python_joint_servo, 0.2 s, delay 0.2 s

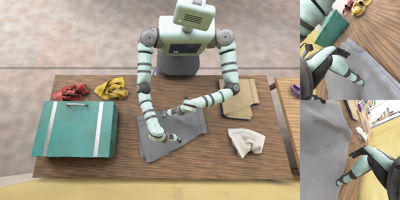R joints 76 21 -21 43 99 -92 -56, 683 -78 67, 28 5 -96, -10 99 2, 81, tips 13 -8 104, 18 83 106, 3 87 105. L joints 80 28 -63 87 95 -68 7, 508 -80 63, 4 2 -100, -15 99 1, 81, tips 13 9 104, 18 -87 105, 3 -88 105. Torso joints 181. Base. Camera 777 -206 1135, -33 -1 -94, -1 100 -1
right.servo_j([1.322, 0.358, -0.363, 0.756, 1.723, -1.603, -0.973])
right.gripper.move(0.081)
right.move_thumb(0.013, -0.008, 0.104)
right.move_index(0.018, 0.083, 0.106)
right.move_middle(0.003, 0.087, 0.105)
left.servo_j([1.392, 0.490, -1.092, 1.527, 1.654, -1.194, 0.130])
left.gripper.move(0.081)
left.move_thumb(0.013, 0.009, 0.104)
left.move_index(0.018, -0.087, 0.105)
left.move_middle(0.003, -0.088, 0.105)
torso.move(0.181)
base.move(0.000, 0.000, 0.000)

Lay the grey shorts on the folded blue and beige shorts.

right.servo_j([1.380, 0.276, -0.365, 0.515, 1.689, -1.535, -1.156])
right.move_index(0.018, 0.087, 0.104)
left.servo_j([1.337, 0.428, -1.104, 1.449, 1.647, -1.150, 0.051])
